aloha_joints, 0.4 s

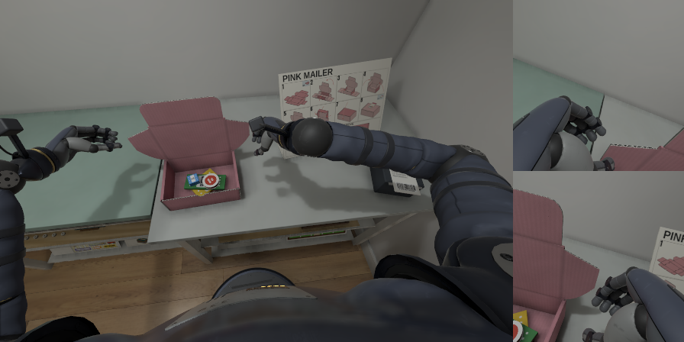R joints 56 46 -67 132 28 -77 94, 485 -74 987, 15 41 -90, 99 -12 11, 30, tips 15 24 124, 21 70 125, 4 69 125, -12 70 121, -28 72 110. L joints 3 40 15 116 60 -60 54, 540 313 1019, 36 -74 -56, -90 -44 0, 29, tips 15 -24 124, 21 -69 126, 4 -69 125, -12 -70 121, -28 -72 109. Torso joints 712. Base. Head -9 56. Camera 120 -11 1411, 55 -9 -83, -16 -99 0
[0.049, 0.699, 0.254, 2.030, 1.053, -1.045, 0.942, 0.31, 0.015, -0.024, 0.124, 0.021, -0.069, 0.126, 0.004, -0.069, 0.125, -0.012, -0.070, 0.121, -0.028, -0.072, 0.109, 0.977, 0.802, -1.178, 2.302, 0.493, -1.338, 1.638, 0.31, 0.015, 0.024, 0.124, 0.021, 0.070, 0.125, 0.004, 0.069, 0.125, -0.012, 0.070, 0.121, -0.028, 0.072, 0.110, 0.712, 0.000, 0.000, 0.000, -0.165, 0.984]

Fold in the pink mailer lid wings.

[0.050, 0.699, 0.254, 2.029, 1.053, -1.045, 0.942, 0.31, 0.015, -0.025, 0.124, 0.021, -0.069, 0.125, 0.004, -0.069, 0.125, -0.012, -0.070, 0.121, -0.028, -0.072, 0.109, 0.851, 0.863, -1.057, 2.262, 0.420, -1.139, 1.835, 0.31, 0.015, 0.024, 0.124, 0.021, 0.070, 0.125, 0.004, 0.069, 0.124, -0.012, 0.070, 0.121, -0.028, 0.071, 0.109, 0.712, 0.000, 0.000, 0.000, -0.163, 0.983]
